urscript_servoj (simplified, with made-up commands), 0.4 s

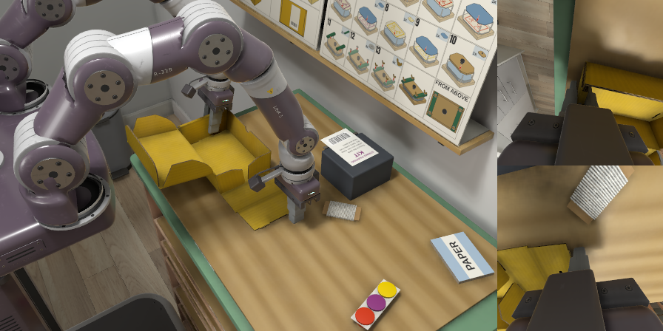R joints 12 42 30 83 0 25 -12, 465 -275 21, 0 0 -100, 0 -100 0, 0. L joints -14 51 16 81 -2 44 16, 457 95 40, -20 7 -98, 0 -100 -7, 14. Torso joints 758. Base. Camera 44 -857 814, 35 66 -67, 85 -52 -6
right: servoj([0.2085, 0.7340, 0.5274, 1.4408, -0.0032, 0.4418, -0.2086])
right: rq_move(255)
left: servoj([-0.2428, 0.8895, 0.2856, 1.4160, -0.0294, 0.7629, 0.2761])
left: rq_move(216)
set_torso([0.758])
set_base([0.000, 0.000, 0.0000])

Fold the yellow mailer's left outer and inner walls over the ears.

right: servoj([0.1775, 0.7399, 0.5304, 1.4388, -0.0049, 0.4378, -0.1757])
right: rq_move(254)
left: servoj([-0.2486, 0.9084, 0.2822, 1.4000, -0.0436, 0.7732, 0.2995])
left: rq_move(240)
set_torso([0.757])
set_base([0.000, 0.000, 0.0001])
